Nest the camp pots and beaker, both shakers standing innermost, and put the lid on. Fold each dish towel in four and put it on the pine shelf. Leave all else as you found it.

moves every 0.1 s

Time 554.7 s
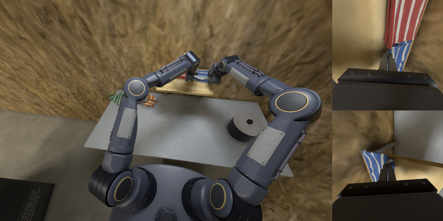C551 R574613412496581558490557419003e593556301 L543613416519581555511443581003e471572335 E508552

R499498496 L498499496500499499506
R499498496500500500512 L499499497499500500512
R499498497 L499498496
R499498496500500500504 L499497495500500500515
R498498494 L498497493
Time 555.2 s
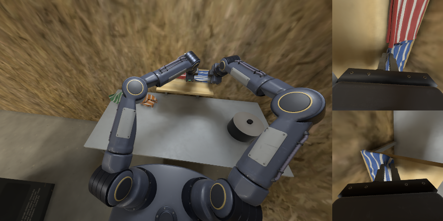C551 R574613411495581558489557419018e593555300 L543613415520581555510443581008e470571335 E508552

R498497492 L497497491500500500511
R498497490 L497498489
R498497488500500500504 L497497488500500500503
R497497487 L498496487e493497499
R497495487500500500503 L498495486
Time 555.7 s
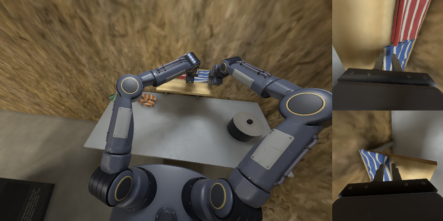C551 R574612406496581558489557419022e594552296 L542612410519581555510443581022e466568334 E508552

R497493486 L497492485
R497489485 L496487484500500500505
R497486482 L495485481
R497484480500500500506 L492484480499500500503
R497486475 L483486478
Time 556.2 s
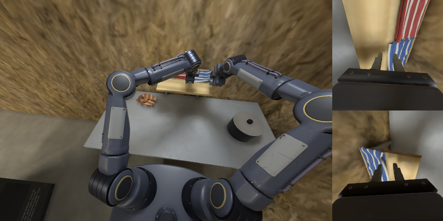C551 R573606398495581558489558419031e594547289 L541606402519581555510443581030e461562331 E508552

R498488469500500500503 L475488475498500500503
R499490460 L467489472497500500500e464484488
R499491456500500500503 L464490471497500500503e463485487
R500493453 L461491471497500500500
R499493455499500500503 L462492471497500501503
